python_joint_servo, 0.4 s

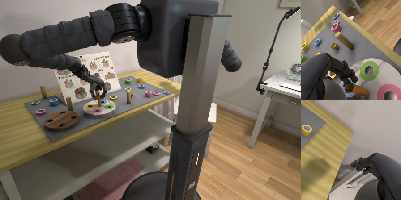R joints -22 44 50 126 62 -90 -3, 354 -480 262, 0 0 -100, 100 0 0, 96, tips 15 -12 123, 21 106 124, 4 106 125, -13 107 122, -28 104 102. L joints 61 63 -93 112 99 -43 -60, 381 191 95, 2 1 -100, 7 100 1, 22, tips 15 -28 124, 24 -65 125, 6 -65 125, -10 -40 66, -22 -39 59. Torso joints 815. Base. Camera -491 569 550, 67 -59 -45, -64 -77 4
right.servo_j([-0.383, 0.762, 0.873, 2.198, 1.088, -1.566, -0.044])
right.gripper.move(0.096)
right.move_thumb(0.015, -0.012, 0.123)
right.move_index(0.021, 0.106, 0.124)
right.move_middle(0.004, 0.106, 0.125)
right.move_ring(-0.013, 0.107, 0.122)
right.move_little(-0.028, 0.104, 0.102)
left.servo_j([1.058, 1.102, -1.624, 1.947, 1.720, -0.759, -1.055])
left.gripper.move(0.022)
left.move_thumb(0.015, -0.028, 0.124)
left.move_index(0.024, -0.065, 0.125)
left.move_middle(0.006, -0.065, 0.125)
left.move_ring(-0.010, -0.040, 0.066)
left.move_little(-0.022, -0.039, 0.059)
torso.move(0.815)
base.move(0.000, 0.000, 0.000)

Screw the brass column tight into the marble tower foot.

right.servo_j([-0.383, 0.762, 0.875, 2.200, 1.089, -1.568, -0.042])
left.servo_j([0.841, 1.201, -1.484, 2.136, 1.030, -0.569, -0.066])
left.move_index(0.024, -0.064, 0.125)
left.move_ring(-0.010, -0.040, 0.065)
left.move_little(-0.022, -0.039, 0.060)
torso.move(0.814)
